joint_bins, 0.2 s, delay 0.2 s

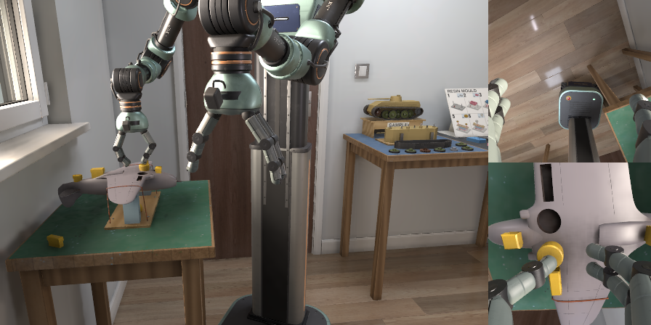R joints -34 42 126 35 -85 85, 256 -342 150, 0 1 -100, 48 -88 -1, 31, tips 0 -22 143, 12 26 146, -12 26 147. L joints 41 -13 67 -10 -108 95, 603 132 267, 0 0 -100, 0 -100 0, 126, tips 0 75 145, 12 -74 147, -12 -74 147. Torso joints 920. Base. Camera 1111 357 428, -89 -36 -26, -38 93 -1

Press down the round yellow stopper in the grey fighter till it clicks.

128 127 128 127 128 128 78 128 126 129 128 128 128 128 128 128 128 128 129 128 128 128 255 128 128 128 128 128 128 128 128 128 128 128 128 128
